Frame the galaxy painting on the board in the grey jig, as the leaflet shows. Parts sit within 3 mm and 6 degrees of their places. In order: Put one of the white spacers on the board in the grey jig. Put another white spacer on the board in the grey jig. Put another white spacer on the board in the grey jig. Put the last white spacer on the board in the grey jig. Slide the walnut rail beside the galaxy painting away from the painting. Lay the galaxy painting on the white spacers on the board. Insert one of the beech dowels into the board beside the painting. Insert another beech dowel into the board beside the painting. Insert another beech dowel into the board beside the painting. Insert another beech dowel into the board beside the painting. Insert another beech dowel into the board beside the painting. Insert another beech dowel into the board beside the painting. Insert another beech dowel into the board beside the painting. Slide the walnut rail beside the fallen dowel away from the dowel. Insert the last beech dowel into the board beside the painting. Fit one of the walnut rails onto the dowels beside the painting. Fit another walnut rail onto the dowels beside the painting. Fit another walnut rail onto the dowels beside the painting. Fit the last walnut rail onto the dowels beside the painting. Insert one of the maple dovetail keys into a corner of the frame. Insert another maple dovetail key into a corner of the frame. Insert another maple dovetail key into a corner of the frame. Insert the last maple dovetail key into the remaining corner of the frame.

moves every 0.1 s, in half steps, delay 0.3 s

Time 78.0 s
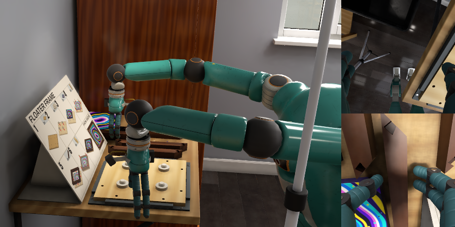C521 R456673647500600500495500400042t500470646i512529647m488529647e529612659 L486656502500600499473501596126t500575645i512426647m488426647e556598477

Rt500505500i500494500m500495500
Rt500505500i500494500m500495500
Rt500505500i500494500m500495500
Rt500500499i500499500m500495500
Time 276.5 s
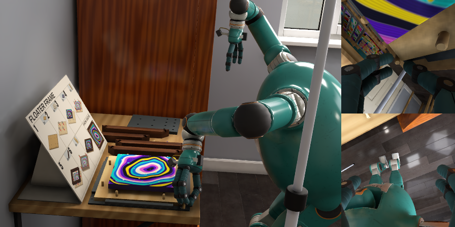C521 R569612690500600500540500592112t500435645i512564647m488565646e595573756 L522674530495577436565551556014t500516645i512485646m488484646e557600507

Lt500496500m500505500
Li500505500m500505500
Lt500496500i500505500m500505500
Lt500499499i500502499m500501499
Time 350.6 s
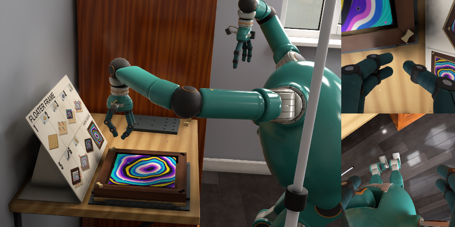C521 R579612700500600500548500587112t500435645i512564647m488565646e611573764 L465657607501600500403501523014t500516646i512485647m488485647e517608556

L577500601500528500500
L576500599500528500500
L576500599502528498500
L576500599502528500500
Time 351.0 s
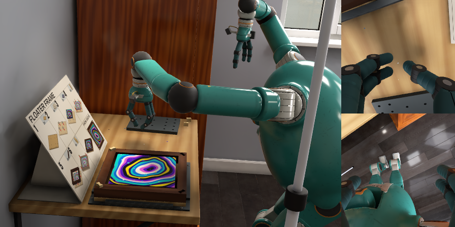C521 R579612700500600500548500587112t500435645i512564647m488565646e611573764 L481656629500600499408501539014t500516646i512485647m488485647e515607564

L576500599502528500500
L576500599500528500500
L576502599500528500500
L576510599502526500500
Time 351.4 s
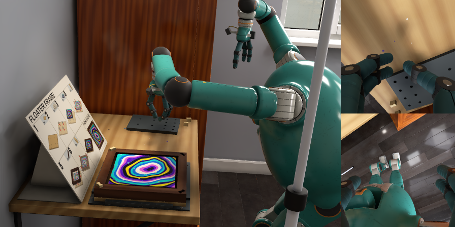C521 R579612700500600500548500587112t500435645i512564647m488565646e611573764 L495656648501600499417501556014t500516646i512485647m488485647e512607579

L574518596502522500500
L564538585500520500500
L554556573500516500500
L533562545502512500500
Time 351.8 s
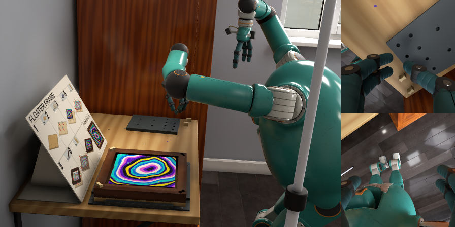C521 R579612700500600500548500587112t500435645i512564647m488565646e611573764 L514657673500600499432501573014t500516646i512485647m488485647e513608599

L513554518
L503532504502502500500
hold
hold
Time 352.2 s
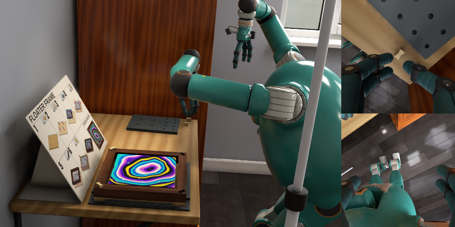C521 R579612700500600500548500587112t500435645i512564647m488565646e611573764 L525668688500600499442501581014t500516646i512485647m488485647e516613615

hold
L500510498
L500522498
L500526500
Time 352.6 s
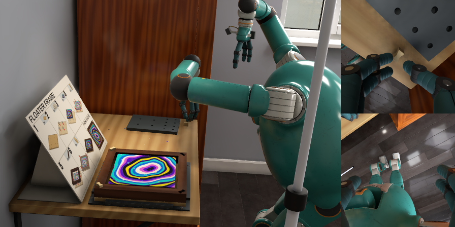C521 R579612700500600500548500587112t500435645i512564647m488565646e611573764 L525672689500600500443500582014t500516646i512485647m488485647e516616615

L500522502500502500500
L500514500
hold
L500500500
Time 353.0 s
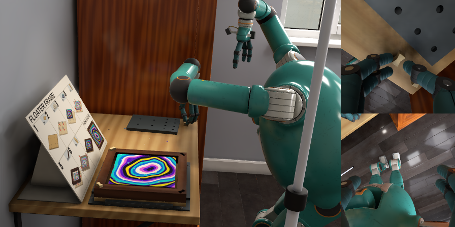C521 R579612700500600500548500587112t500435645i512564647m488565646e611573764 L525676689500600500443500582014t500516646i512485647m488485647e516618615

hold
Lt500496500i500504500m500504500
Lt500495500i500505500m500505500
Lt500495500i500505500
Lt500495500i500505500m500505500
Lt500495500i500505500m500505500
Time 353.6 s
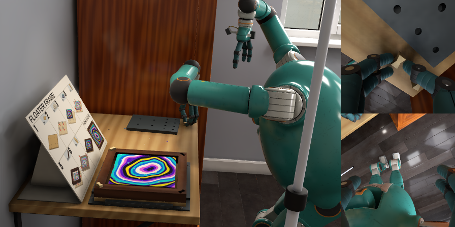C521 R579612700500600500548500587112t500435645i512564647m488565646e611573764 L525677689500600500443500582011t500514646i512486647m488487647e516619615

Lt500495500i500506500m500505500
Lt500498499i500502499m500501500
Lt500494497i500505497m500503498
Lt500490494i500509495m500505496
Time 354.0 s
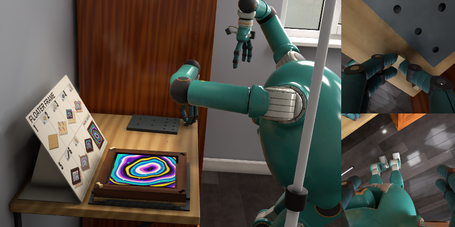C521 R579612700500600500548500587112t500435645i512564647m488565646e611573764 L525677689500600500443500582001t500509646i512490647m488492647e516619615

Lt500488494i500511495m500508496
Li500512495m500506497
L500494500m500504499
L500486500t500492496i500511495m500502499
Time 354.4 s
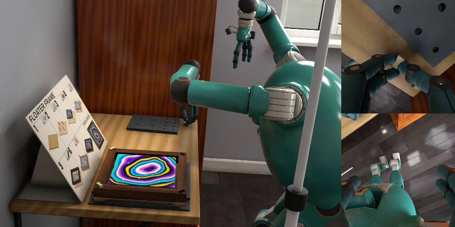C521 R579612700500600500548500587112t500435645i512564647m488565646e611573764 L525677689500600500443500582000t500507645i512491647m488496645e516619615

L500476500500498500500t500494497i500510496m500500501
L499466496
L498444476500496500500
L497428452502492500500m500501499e484456452
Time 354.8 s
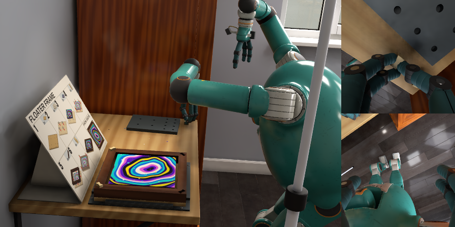C521 R579612700500600500548500587112t500435645i512564647m488565646e611573764 L525675689500600500443500582000t500507644i512491647m488497644e516618615

L494434420502488500500
L494454396502486500500t500493497
L494474382502486500500t500491496i500511495m500502499
L493490378502484500500t500490496i500512495m500503499
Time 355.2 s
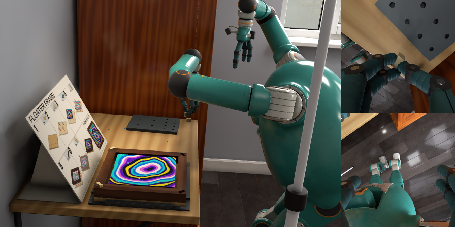C521 R579612700500600500548500587112t500435645i512564647m488565646e611573764 L525662682500600501439499580000t500507645i512491647m488497645e515611610

L493498376502482500500t500490495i500513494
L493500378502482500500
L493500378504480499500t500490495
L491500378504480499500e544484366
